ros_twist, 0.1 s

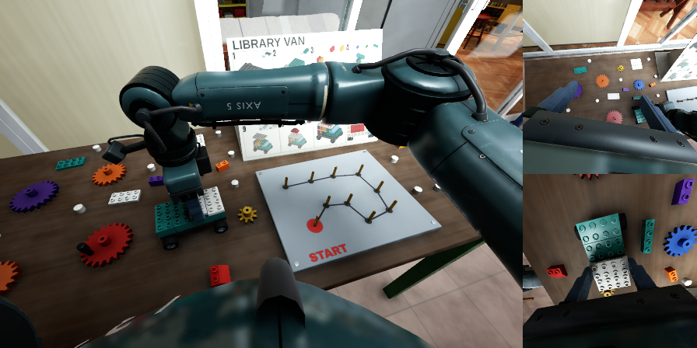R 349 149 69, 1 0 -100, 91 42 1, 63. L 369 401 340, 56 1 -83, 0 -100 -1, 110. Base. Head 4 46. Camera 110 5 398, 70 4 -72, 6 -100 0

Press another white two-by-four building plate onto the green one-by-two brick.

right_twist: {linear: {x: 0.000, y: 0.000, z: 0.000}, angular: {x: 0.00, y: 0.00, z: 0.00}}
right_gripper: {position: 0.052}
left_twist: {linear: {x: 0.000, y: 0.000, z: 0.000}, angular: {x: 0.00, y: 0.00, z: 0.00}}
left_gripper: {position: 0.110}
cmd_vel: {linear: {x: 0.000, y: 0.000}, angular: {z: 0.00}}
head: {pan: 0.00, tilt: 0.00}
